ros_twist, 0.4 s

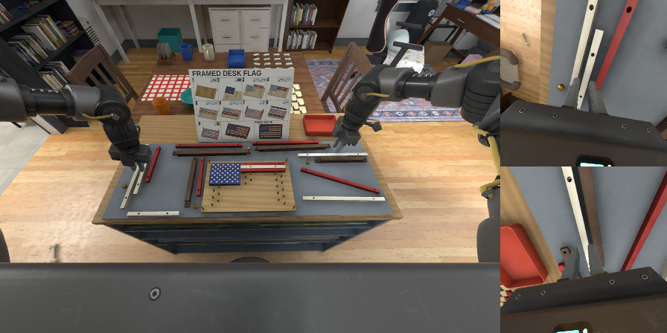R 599 -356 69, 0 0 -100, -100 -1 0, 17. L 499 429 66, -1 25 -97, 5 -97 -26, 17. Base. Head 0 56. Camera 121 1 639, 56 0 -83, 0 -100 0

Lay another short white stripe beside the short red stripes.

right_twist: {linear: {x: 0.000, y: 0.000, z: 0.000}, angular: {x: 0.00, y: 0.00, z: 0.00}}
right_gripper: {position: 0.017}
left_twist: {linear: {x: 0.000, y: 0.005, z: 0.000}, angular: {x: 0.00, y: 0.00, z: 0.00}}
left_gripper: {position: 0.017}
cmd_vel: {linear: {x: 0.000, y: 0.000}, angular: {z: 0.000}}
head: {pan: 0.00, tilt: 0.00}
